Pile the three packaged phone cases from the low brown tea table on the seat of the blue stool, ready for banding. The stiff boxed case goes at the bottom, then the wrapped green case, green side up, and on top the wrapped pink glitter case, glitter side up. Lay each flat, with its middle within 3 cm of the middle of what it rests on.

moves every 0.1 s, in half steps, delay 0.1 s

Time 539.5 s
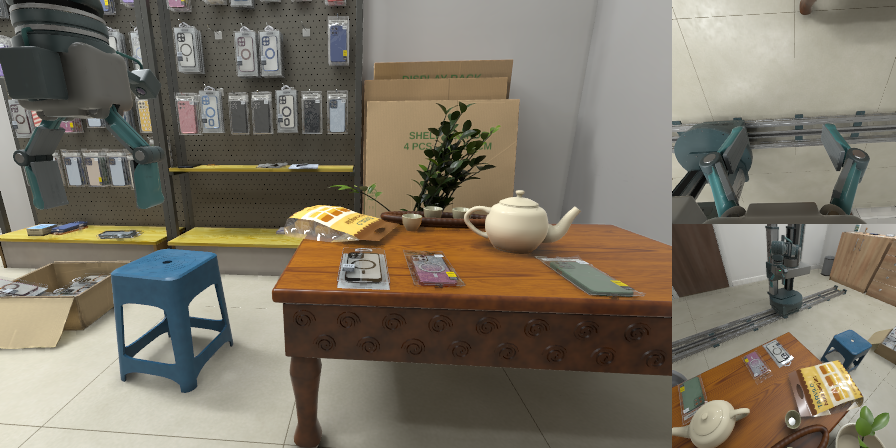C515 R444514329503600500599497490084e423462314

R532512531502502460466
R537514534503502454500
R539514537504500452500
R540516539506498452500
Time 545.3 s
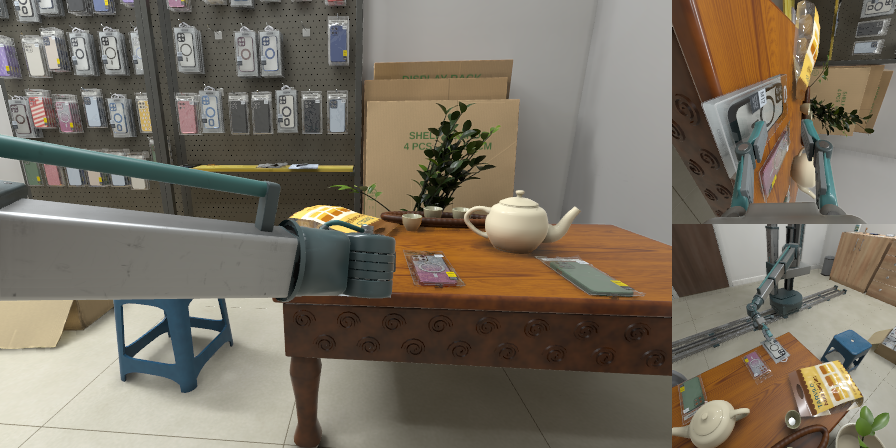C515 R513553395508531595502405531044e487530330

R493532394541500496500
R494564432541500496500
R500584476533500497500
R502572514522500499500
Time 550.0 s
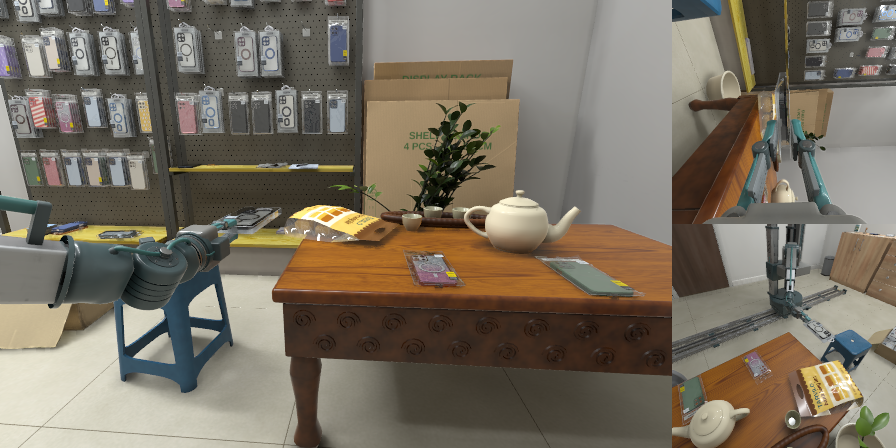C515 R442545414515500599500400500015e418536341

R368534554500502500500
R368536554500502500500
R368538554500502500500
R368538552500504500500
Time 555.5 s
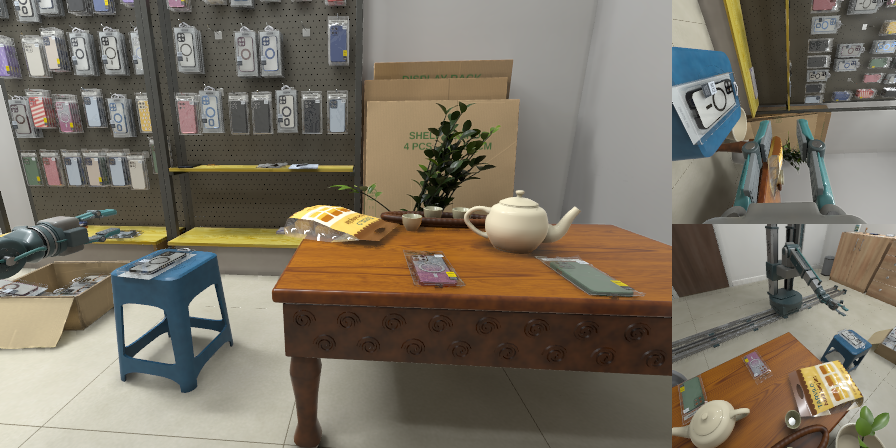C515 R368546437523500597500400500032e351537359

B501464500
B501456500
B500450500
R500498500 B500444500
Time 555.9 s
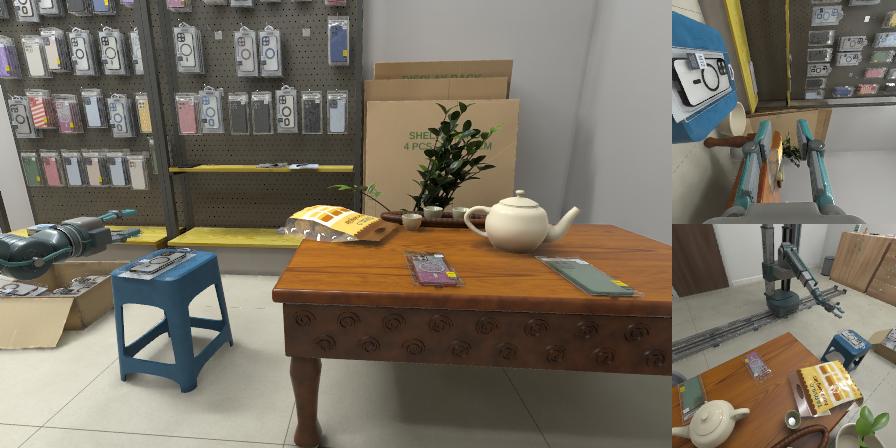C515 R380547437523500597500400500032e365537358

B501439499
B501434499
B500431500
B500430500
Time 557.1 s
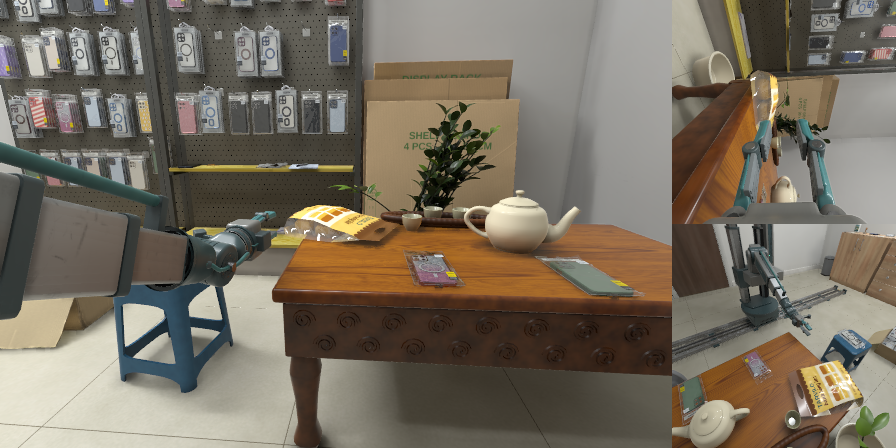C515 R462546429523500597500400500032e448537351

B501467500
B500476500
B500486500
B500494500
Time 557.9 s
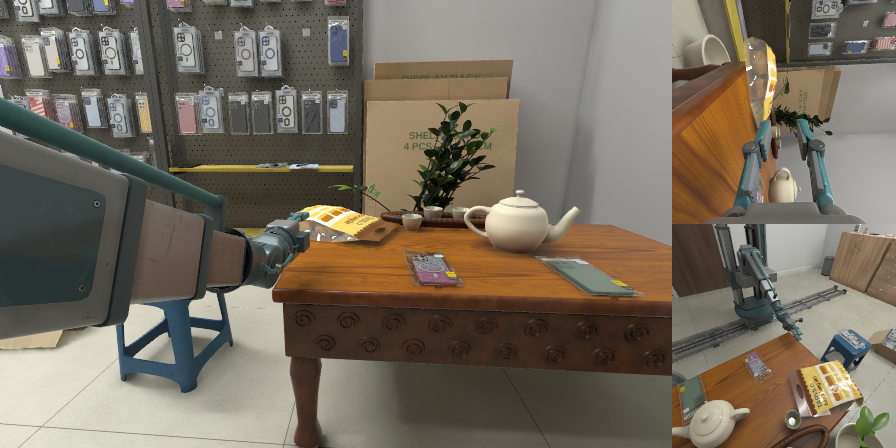C515 R481546428523500597500400500032e464537350

R519498497495502505500
R539498494490504511500
R575494490483508518500
R600494485478512525500
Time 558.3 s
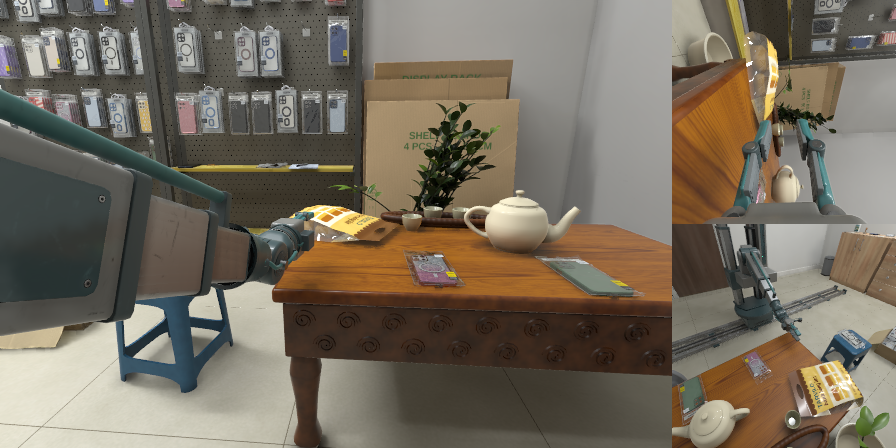C515 R485546427525504597503400503032e466535349

R620490483473516530500
R629492480470518534500
R631490480470520534500
R631490480472522534500
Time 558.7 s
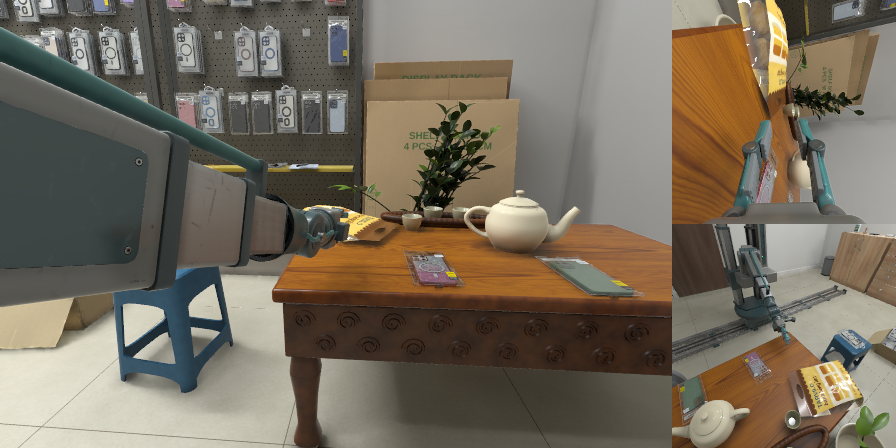C515 R504545424531523592521404517033e478526349

R631492478473524532500
R633492478475526532540
R631492478475526532540
R629492478475528532540
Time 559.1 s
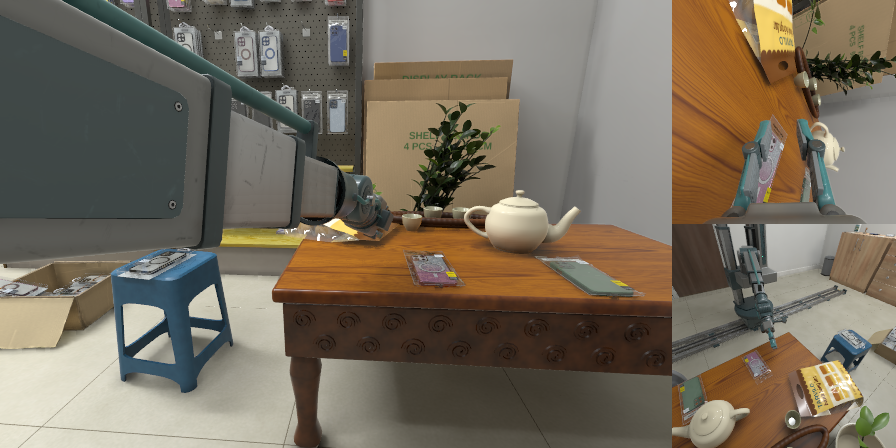C515 R526543421536543583542413527033e494515351

R627494480475528532540
R625498479475530532540
R624500481475530530539
R625504479473532530500
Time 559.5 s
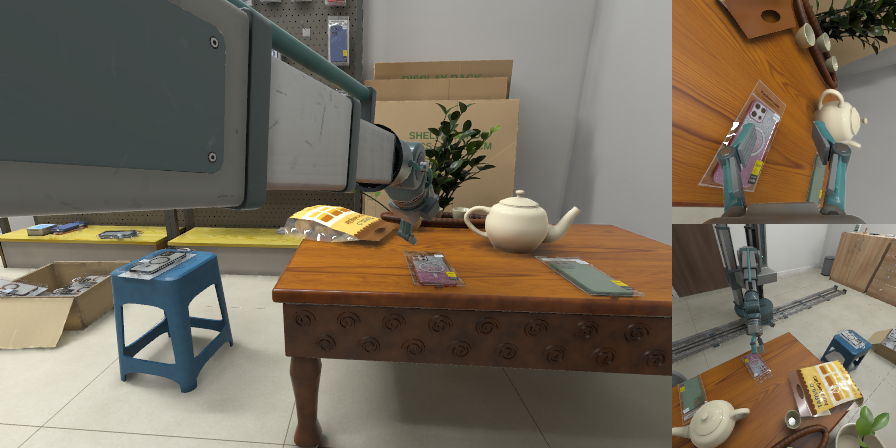C515 R547543417538561569562428530077e511506356

R623506479473532528500
R623510479473532528500
R622514481475532528500
R622518481475532528500
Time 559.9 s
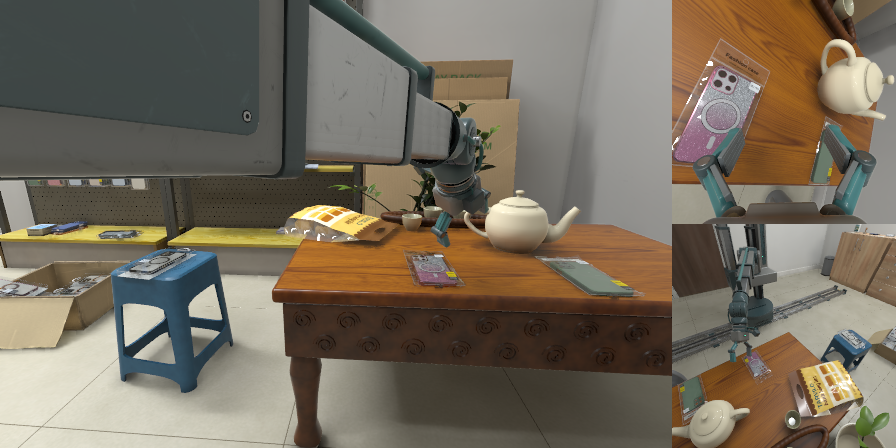C515 R568544414537577552578444527096e530499363

R622520481473532528500
R623522479474534526500
R623526479474534526500
R623530479474534526500
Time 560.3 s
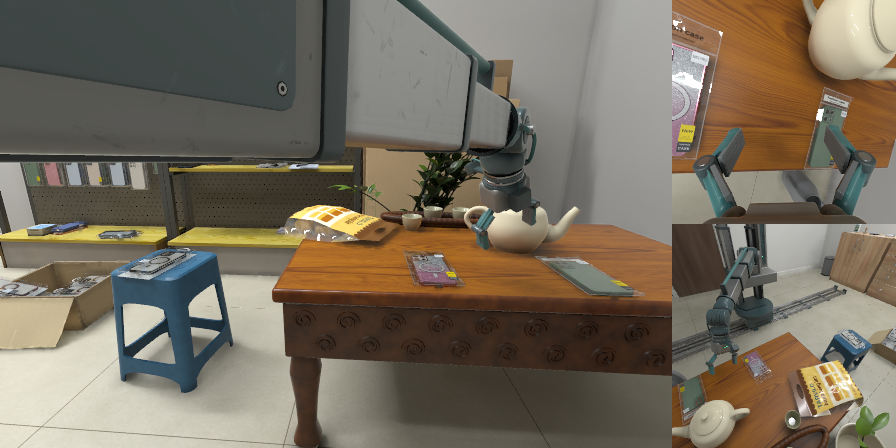C515 R588547410532589533591461517096e552496371

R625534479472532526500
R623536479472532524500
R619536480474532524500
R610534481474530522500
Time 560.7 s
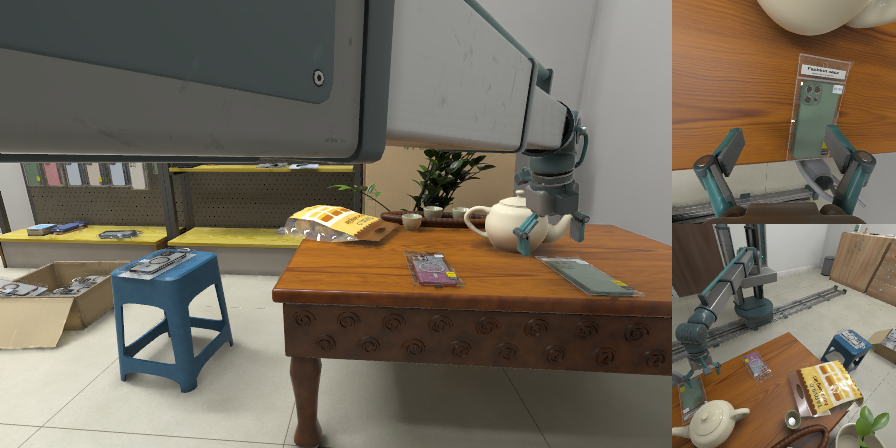C515 R609553407522597514597477504096e576496379

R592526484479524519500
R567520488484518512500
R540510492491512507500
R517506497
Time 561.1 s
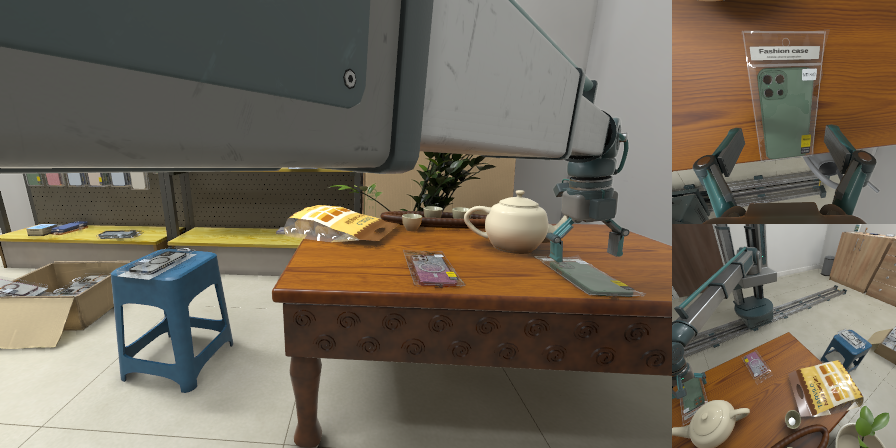C515 R624557404513599500599487493096e597499386

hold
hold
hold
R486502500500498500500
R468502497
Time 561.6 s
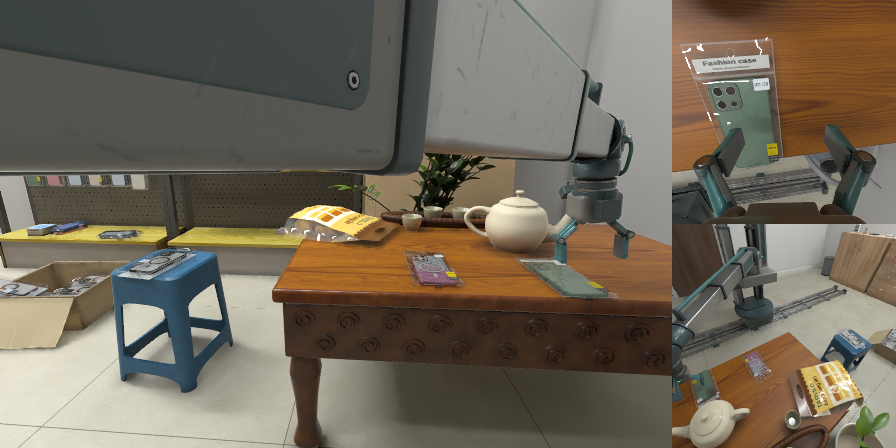C515 R625558404512599499599488491096e600500387

R444506495500496500500
R430508493
R436514494500496500500
R454520495
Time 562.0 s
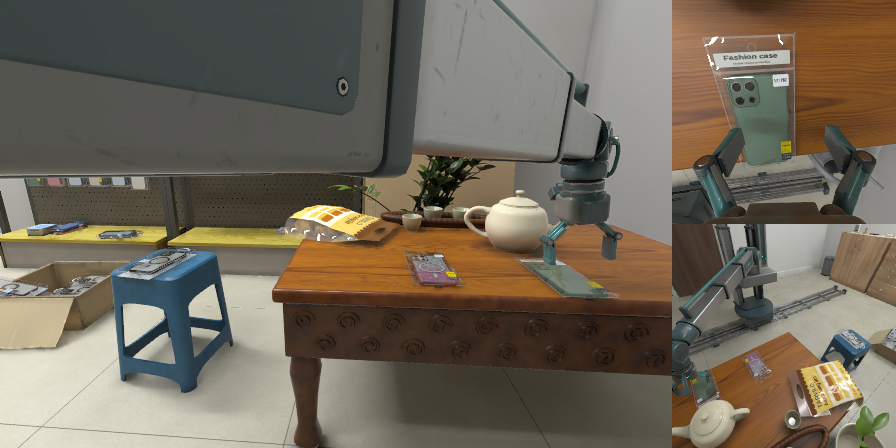C515 R617559403512599499599488493096e593500386

R474530498
R488536500
R498534500
R504528499
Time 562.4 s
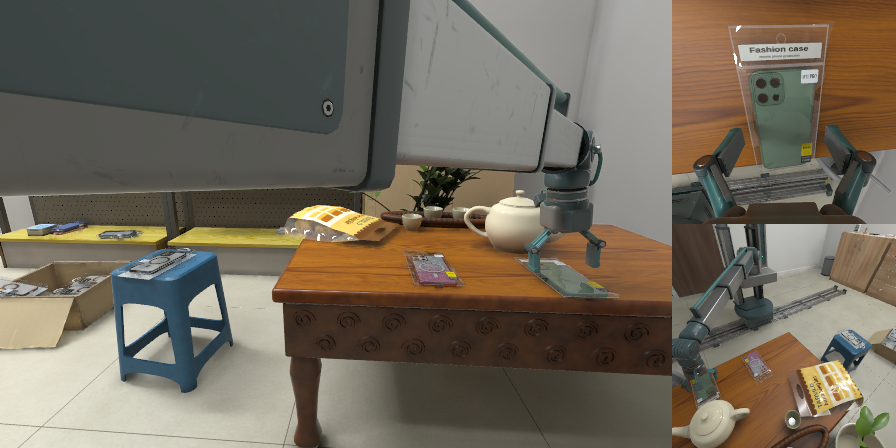C515 R612562402512599499599488494096e587504385

R508520499
R510512500500500502500
R510506500501500508500
R508504499502500514500
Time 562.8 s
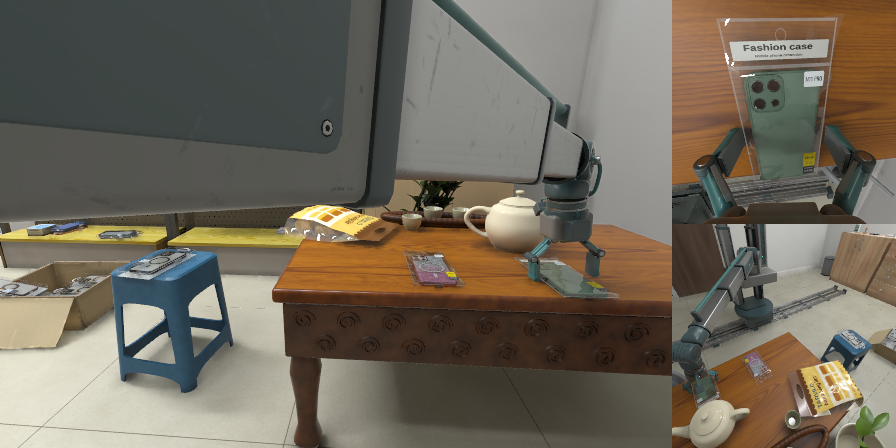C515 R612567402512599499599488494096e588508385

R506506499501500518500
R504506501501500518500
hold
R500502500501500508500
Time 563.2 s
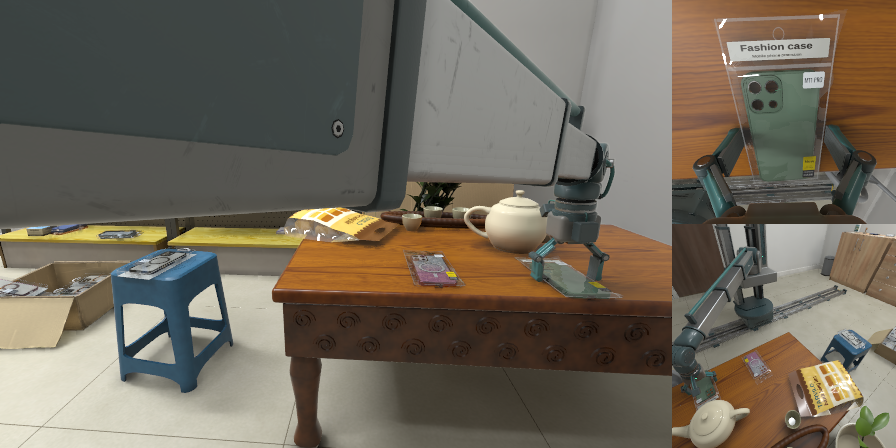C515 R614568402503600500600497494096e594508385

hold
R500500500500500502495
R500500500500500500500
hold
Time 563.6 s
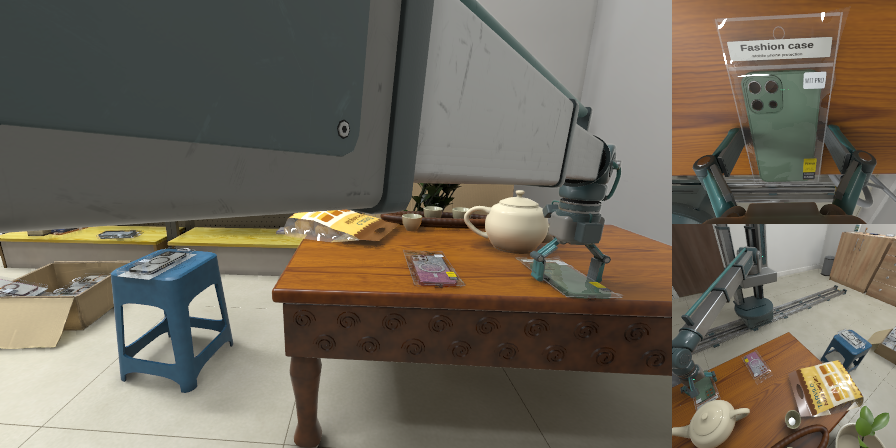C515 R614568402500600500600500494096e596509385

hold
hold
hold
R500486500
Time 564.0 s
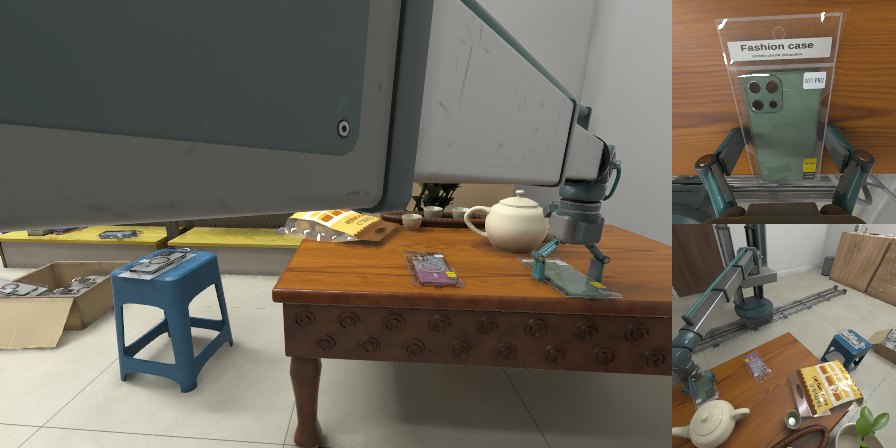C515 R614568402500600500600500494094e596509385

R501470496
R500448488
R498438477
R498442475
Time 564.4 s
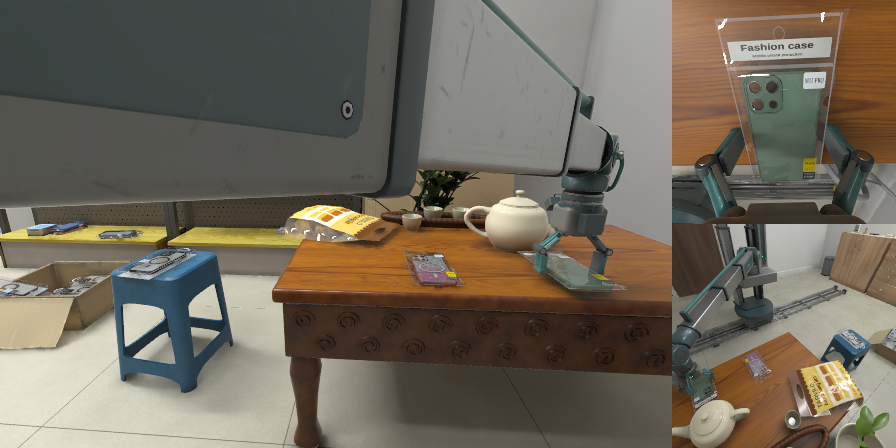C515 R614563401500600500600500494094e596505384

R498454477
R498472486
hold
hold
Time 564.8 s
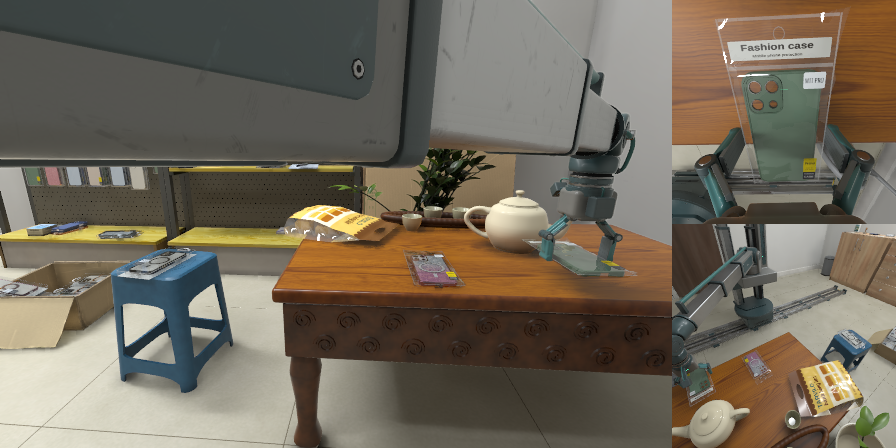C515 R613555398500600500600500494094e595497381

hold
R484496501
R461492504
R424484508
R395478510
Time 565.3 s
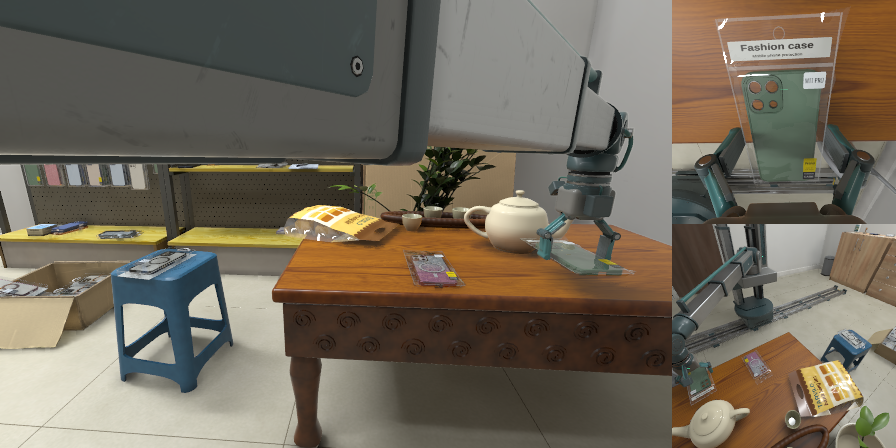C515 R612555398500600500600500494094e593497380

R375472513
R365472511
R360472516
R357476518500502500500
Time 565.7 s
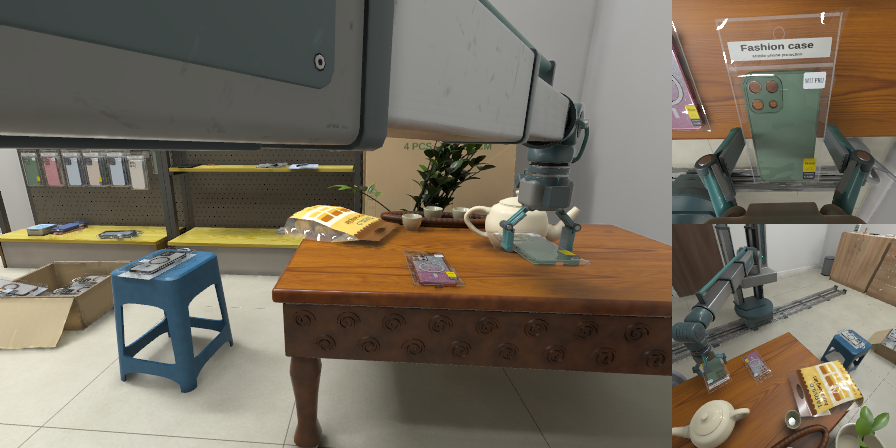C515 R595551400500600500600500494094e575493381

R358480524
R358486528
R359490534500502502500
R360494539500504502500
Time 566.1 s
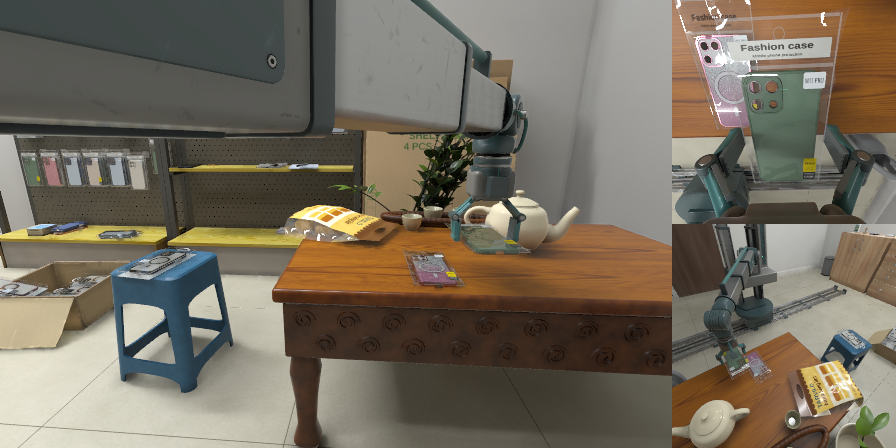C515 R568547404501600500600499493094e553490384

R362496543
R363498545500504500500
R363500545
R363500545
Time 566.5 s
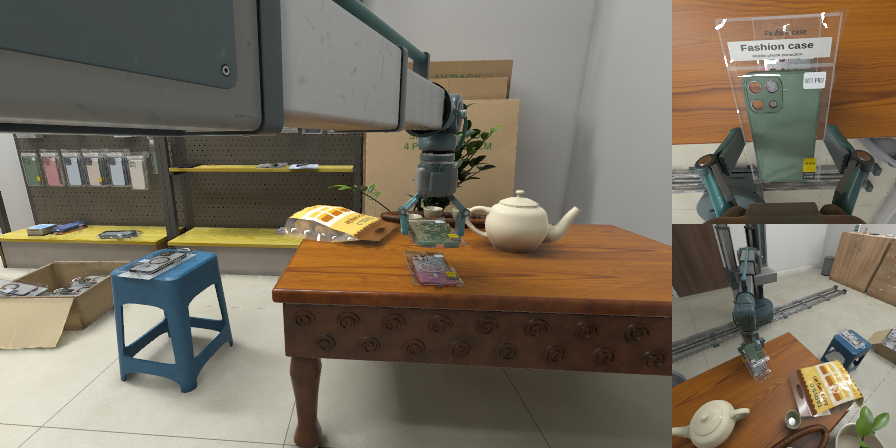C515 R545546411500600500600500491094e532489389

R363500547500502502500
R361500547500504502500
R361500547
R361500545500504500500
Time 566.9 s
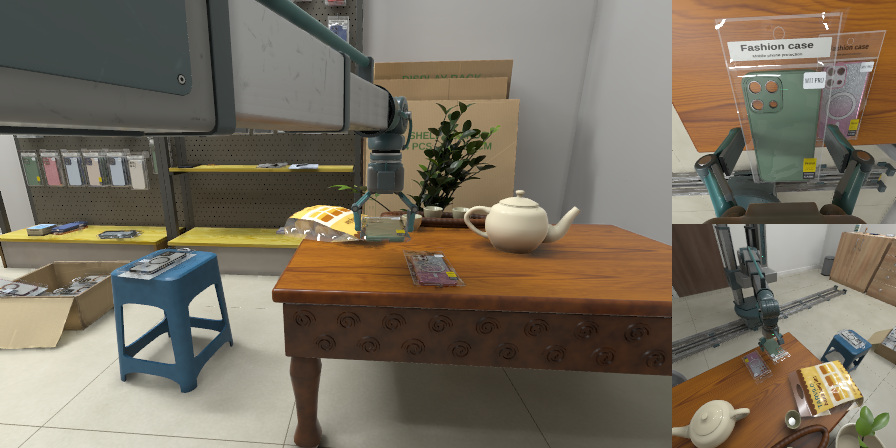C515 R522546419500600500599500489094e512489396

R363500545
R363500547502504500500
R363500547
R361500547500504502500
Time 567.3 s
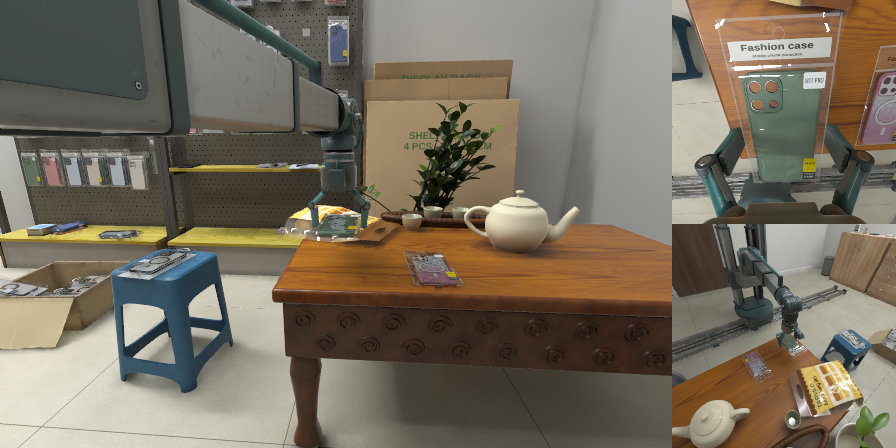C515 R502546426501600499599499488094e492489403

R361500547
R361500547500504502500
R363500545
R363502545
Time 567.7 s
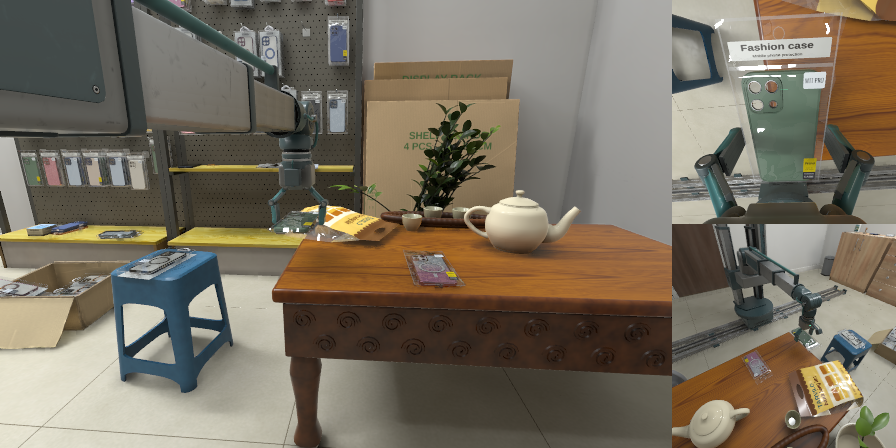C515 R476546435500600499599500485094e472489410

R363506545500502500500
R363510545500504500500
R363514545
R363520545
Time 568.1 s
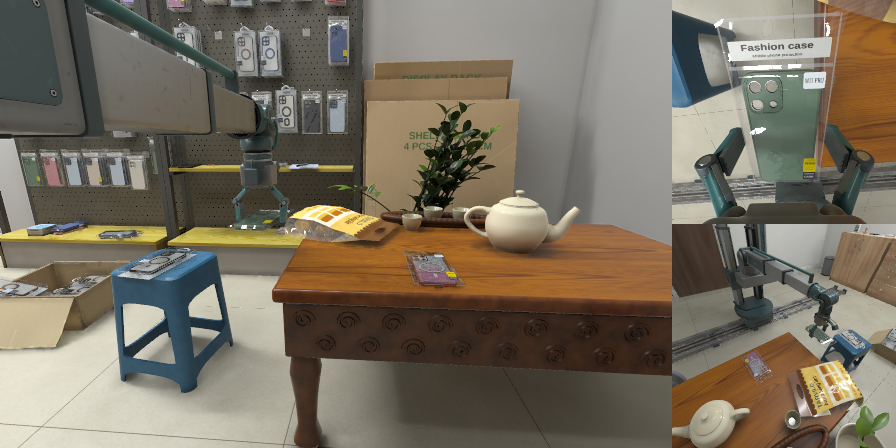C515 R453547442500600500599500484094e452490418

R365526546500504500500
R365530546
R365532546
R365534546502502502500
